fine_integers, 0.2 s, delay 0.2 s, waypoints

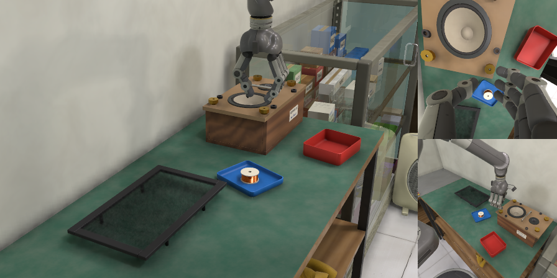R 583 -181 194, -3 0 -100, -100 9 3, 34, tips 0 -32 175, 30 26 178, 0 26 178, -30 26 178. Base. Camera 378 1218 683, 22 -88 -41, -97 -24 -1
58259,-18130,19426,21084,-23037,-334,3416,0,-3163,17530,3034,2620,17777,0,2584,17770,-3034,2637,17783,0,0,0

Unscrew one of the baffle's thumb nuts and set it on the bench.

57550,-19467,18185,18791,-24899,-474,2699,0,-2238,17244,3034,2199,17635,0,2213,17628,-3034,2167,17641,-30,0,-1
